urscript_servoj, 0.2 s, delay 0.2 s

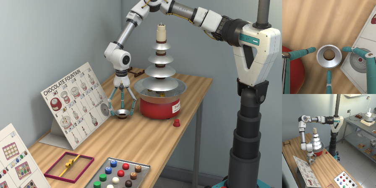R joints -54 133 12 87 -54 45 -106, 524 -403 35, 0 0 -100, 42 -91 0, 92, tips 0 -52 200, 46 26 200, -45 26 200. Torso joints 389. Base. Camera 1681 1311 1078, -54 -73 -42, -80 60 0
servoj([-0.9429, 2.3219, 0.2052, 1.5258, -0.9407, 0.7935, -1.8507])
rq_move(121)
set_thumb([0.000, -0.052, 0.200])
set_index([0.046, 0.026, 0.200])
set_middle([-0.045, 0.026, 0.200])
set_torso([0.389])
set_base([0.000, 0.000, 0.0000])

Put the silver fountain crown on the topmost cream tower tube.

servoj([-0.9971, 2.3249, 0.2146, 1.5113, -0.9440, 0.7507, -1.8507])
set_middle([-0.045, 0.027, 0.200])
